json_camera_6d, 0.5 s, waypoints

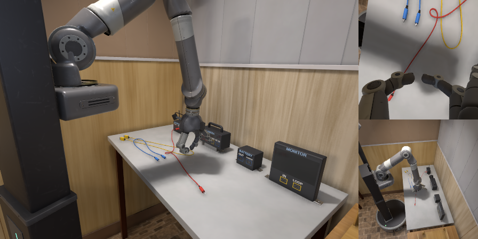R 45 138 880, -5 93 37, 64 -25 72, 15, tips 0 -20 158, 30 125 157, 0 18 160, -30 124 157. Base. Camera 462, 2 -96 -27
{"arm": {"position": [0.045, 0.138, 0.880], "rotation": [-0.763, -0.272, 0.586, 0.644, -0.249, 0.723], "gripper": 0.015, "thumb": [0.000, -0.020, 0.158], "index": [0.030, 0.125, 0.157], "middle": [0.000, 0.018, 0.160], "ring": [-0.030, 0.124, 0.157]}, "base": [0.000, 0.000, 0.000]}

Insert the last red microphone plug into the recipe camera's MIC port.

{"arm": {"position": [0.086, 0.199, 0.728], "rotation": [-0.360, -0.356, 0.862, 0.933, -0.135, 0.334], "gripper": 0.014, "thumb": [0.000, -0.020, 0.158], "index": [0.030, 0.125, 0.156], "middle": [0.000, 0.018, 0.159], "ring": [-0.030, 0.124, 0.157]}, "base": [0.000, 0.000, 0.000]}
